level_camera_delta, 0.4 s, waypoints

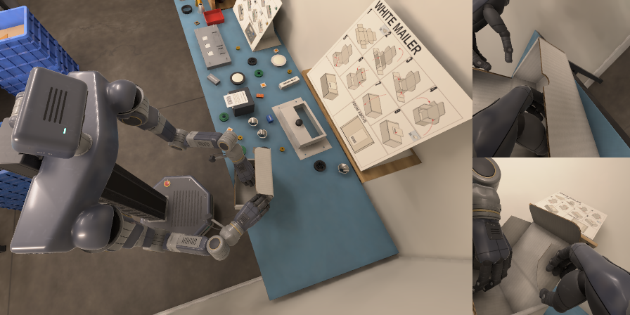R 68 892 175, 52 67 53, 47 -74 48, 31, tips 15 24 124, 21 70 126, 4 70 125, -13 71 121, -28 73 109. L 34 1004 310, 32 94 10, -29 0 96, 30, tips 15 -24 124, 21 -69 125, 4 -70 125, -12 -71 122, -27 -73 109. Base. Camera 1824, -2 93 38, 100 2 0

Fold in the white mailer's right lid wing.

R509502520505524493502t501499500i500502500m499500500r500500500l500500500 L499511502502500502505t500500500i502491502r500500500l500500500 B500500500
